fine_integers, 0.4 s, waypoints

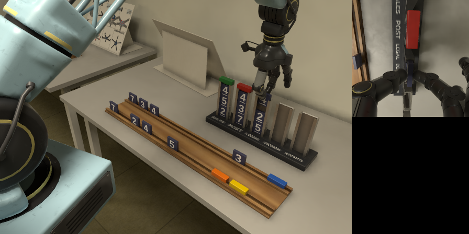R 785 -280 197, 9 -2 -100, 94 -32 9, 9, tips 0 -18 174, 30 95 176, 0 15 176, -30 94 176. Camera -118 -383 678, 74 36 -56, 43 -90 0
78475,-27975,19702,24901,17944,952,896,0,-1754,17424,3034,9502,17645,0,1472,17627,-3034,9429,17618

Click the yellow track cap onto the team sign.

78436,-28112,19795,24901,17942,954,1943,0,-2211,17550,3034,11290,16651,0,1959,17745,-3034,11524,16470
